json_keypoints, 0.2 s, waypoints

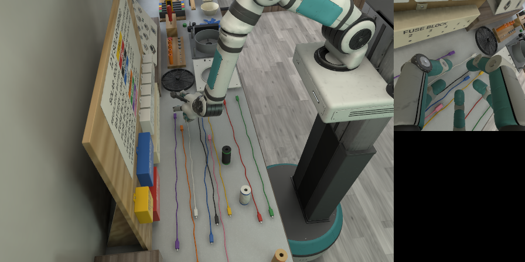R 578 -88 222, 33 -70 -64, -94 -31 -15, 46, tips 0 -31 147, 30 -9 147, 18 25 146, -18 25 146, -30 -10 146. Base. Camera 561 767 1059, -1 -65 -76, -100 8 -5
{"arm": {"points": [537.5, -4.2, 297.8, 608.6, -77.3, 226.5, 546.5, -98.1, 216.6], "thumb": [0.0, -31.2, 147.0], "index": [29.5, -9.4, 146.8], "middle": [18.3, 25.1, 146.4], "ring": [-18.3, 25.1, 146.4], "little": [-29.7, -10.0, 146.2]}, "base": [0.0, 0.0, 0.000]}

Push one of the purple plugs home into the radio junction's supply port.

{"arm": {"points": [539.8, -16.4, 286.5, 608.0, -95.0, 218.2, 544.6, -110.3, 204.9], "thumb": [0.0, -31.1, 146.5], "index": [29.5, -9.4, 146.9], "middle": [18.5, 26.0, 146.1], "ring": [-18.5, 26.0, 146.1], "little": [-29.8, -10.1, 146.1]}, "base": [-0.1, -0.7, 0.000]}
